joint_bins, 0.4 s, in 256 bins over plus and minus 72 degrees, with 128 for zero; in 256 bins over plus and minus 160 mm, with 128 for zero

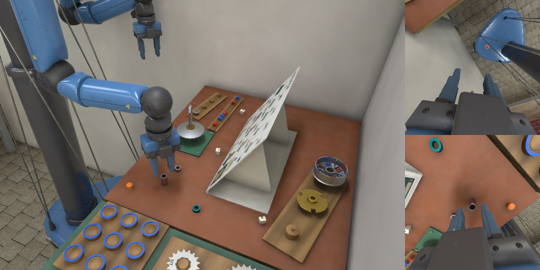R joints 21 -6 104 0 -98 39, 376 -331 62, 0 0 -100, -87 -49 0, 36. L joints -12 -28 141 0 -113 -48, 251 180 175, 2 0 -100, -86 -50 -1, 49. Torso joints 840. Base. Camera 524 -982 704, -4 78 -62, 100 6 1

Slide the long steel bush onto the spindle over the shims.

128 128 119 128 137 128 97 128 128 128 128 128 128 132 128 128 128 128
